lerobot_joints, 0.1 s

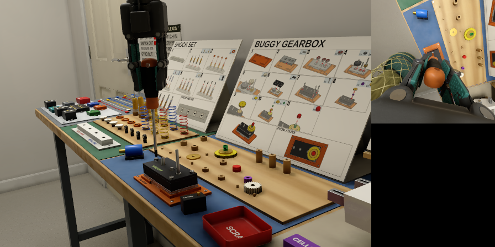R joints 94 31 89 102 -87 -90 -143, 729 -16 203, 0 0 -100, 55 -83 0, 30. Torso joints 710. Camera 213 -557 291, 73 64 -24, 65 -76 -6
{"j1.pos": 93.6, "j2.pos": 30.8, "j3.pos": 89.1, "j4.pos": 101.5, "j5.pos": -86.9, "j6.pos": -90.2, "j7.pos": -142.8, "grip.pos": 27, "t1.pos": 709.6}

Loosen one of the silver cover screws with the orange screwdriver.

{"j1.pos": 94.1, "j2.pos": 30.8, "j3.pos": 88.9, "j4.pos": 101.4, "j5.pos": -86.3, "j6.pos": -90.0, "j7.pos": -119.2, "grip.pos": 19, "t1.pos": 707.7}
